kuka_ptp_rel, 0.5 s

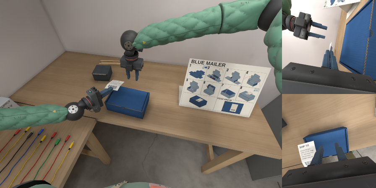R joints 103 21 -108 109 -83 73 -80, 669 71 201, 0 0 -100, -25 -97 0, 38. L joints 55 73 -91 136 -58 -29 31, 602 190 168, 75 -66 -5, -6 1 -100, 0. Torso joints 761. Base. Head 2 48. Camera 141 7 657, 66 2 -75, 3 -100 0

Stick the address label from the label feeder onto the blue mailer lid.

R: PTP_REL {A1 0.10, A2 -0.06, A3 0.06, A4 0.07, A5 0.06, A6 0.08, A7 0.12}
L: PTP_REL {A1 0.06, A2 -8.58, A3 -4.61, A4 1.19, A5 3.70, A6 -6.04, A7 -9.17}
L: GRIP(0.4)
SET_torso({t1 -1.0})
